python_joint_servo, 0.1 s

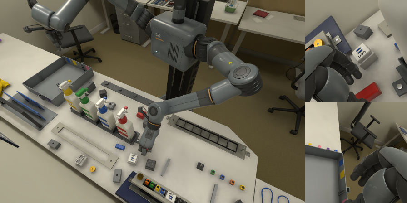R joints 133 76 -132 94 99 -103 132, 551 -444 317, 0 -1 -100, -31 -95 1, 36, tips 17 21 124, 26 73 125, 6 73 125, -13 40 66. L joints 92 77 -119 123 38 -54 110, 568 243 47, 0 -1 -100, -94 -33 0, 36, tips 16 -20 124, 26 -73 125, 6 -73 124, -13 -41 66. Torso joints 576. Base. Camera 755 463 794, -45 -41 -79, -67 74 0
right.servo_j([2.327, 1.325, -2.311, 1.649, 1.722, -1.800, 2.308])
right.gripper.move(0.036)
right.move_thumb(0.017, 0.021, 0.124)
right.move_index(0.026, 0.073, 0.125)
right.move_middle(0.006, 0.073, 0.125)
right.move_ring(-0.013, 0.040, 0.066)
left.servo_j([1.609, 1.346, -2.080, 2.141, 0.659, -0.945, 1.914])
left.gripper.move(0.036)
left.move_thumb(0.016, -0.020, 0.124)
left.move_index(0.026, -0.073, 0.125)
left.move_middle(0.006, -0.073, 0.124)
left.move_ring(-0.013, -0.041, 0.066)
torso.move(0.576)
base.move(0.000, 0.000, 0.000)

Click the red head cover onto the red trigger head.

right.servo_j([2.329, 1.326, -2.310, 1.648, 1.722, -1.802, 2.306])
left.servo_j([1.573, 1.314, -2.095, 2.113, 0.606, -0.928, 1.961])
left.gripper.move(0.037)
left.move_thumb(0.017, -0.019, 0.123)
torso.move(0.575)
